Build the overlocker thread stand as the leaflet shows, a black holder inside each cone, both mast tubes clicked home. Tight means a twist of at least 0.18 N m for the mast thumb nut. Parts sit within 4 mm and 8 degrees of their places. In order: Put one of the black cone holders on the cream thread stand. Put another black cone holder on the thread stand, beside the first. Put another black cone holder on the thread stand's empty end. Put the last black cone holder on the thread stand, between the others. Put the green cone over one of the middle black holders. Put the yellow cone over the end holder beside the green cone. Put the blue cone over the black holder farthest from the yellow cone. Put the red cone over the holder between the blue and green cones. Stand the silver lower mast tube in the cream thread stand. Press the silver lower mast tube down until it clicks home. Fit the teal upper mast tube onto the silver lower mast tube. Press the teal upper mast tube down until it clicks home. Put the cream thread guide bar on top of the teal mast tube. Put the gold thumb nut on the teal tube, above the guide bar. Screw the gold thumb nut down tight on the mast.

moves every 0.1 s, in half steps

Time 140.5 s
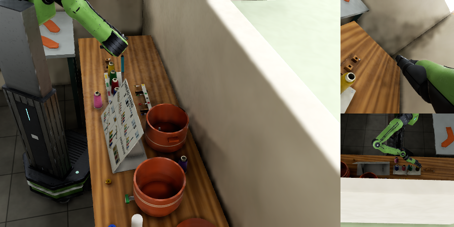C543 R455764655525594521491481598030t556604574i526644597m504653602r483644598e458689557

R498524511525492521500
R499522504525492521500
R497520497524494523500
R496520493524494523500
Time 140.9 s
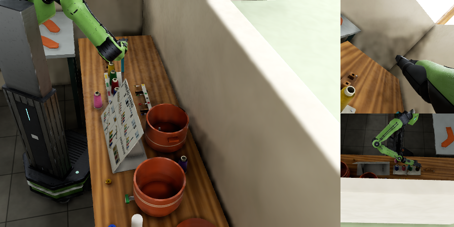C543 R454769656508591540491461592030t556604574i526644597m504653602r483644598e452695553

R498524490521500522500
R499526488519504520500
R498516490511504512500
hold
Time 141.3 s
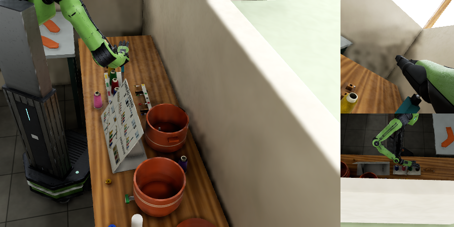C543 R453773654499587550498450587030t556604574i526644597m504653602r483644598e445701551

hold
R500500502500500500500
hold
R500502500
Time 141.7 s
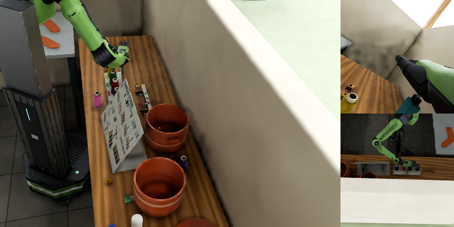C543 R453773654499587550498450587030t556604574i526644597m504653602r483644598e445701551

R500510500500506500500
R502518502500510500500
R502518502500510500500
R500514500500508500500
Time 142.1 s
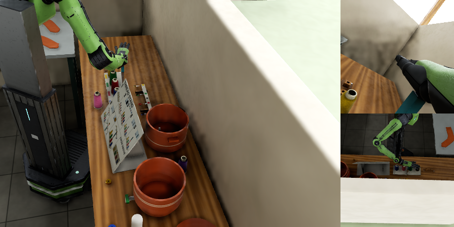C543 R453776654502587550503450587030t556604574i526644597m504653602r483644598e441705551

R500512500500506500500
R502510500500506500500
R502506500
R500504500
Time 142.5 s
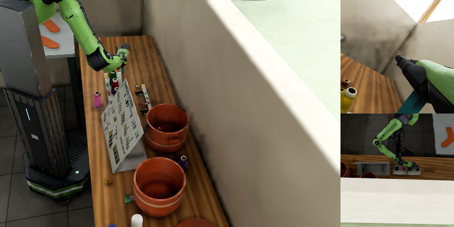C543 R454778654504587550506450586030t556604574i526644597m504653602r483644598e439708551

hold
hold
R502506500500502500500
R502510500500504500500
